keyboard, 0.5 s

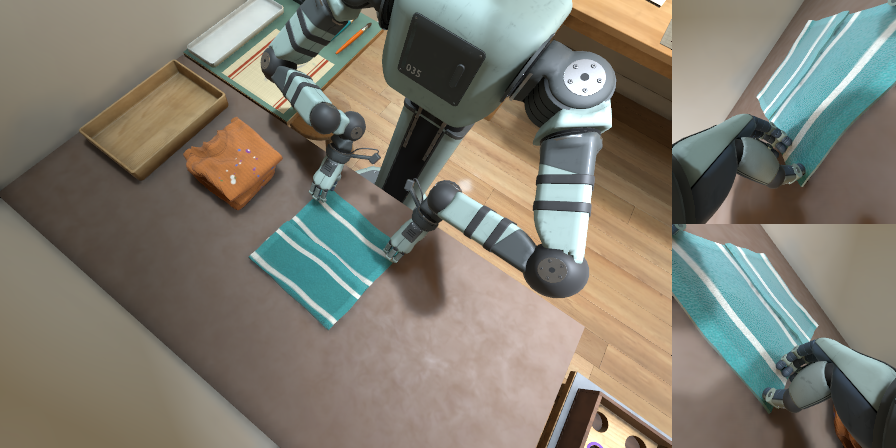R 31 811 412, 0 100 -4, -60 -3 -80, 28, tips 12 19 104, 17 60 105, 3 59 105, -11 60 102. L 206 809 260, -3 100 -2, 69 3 72, 28, tips 12 -19 104, 17 -60 105, 4 -60 105, -11 -60 102. Base. Camera 1616, 6 93 37, 100 -7 0

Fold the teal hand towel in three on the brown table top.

R> a5 f9 w1 L> d1 f8 s1
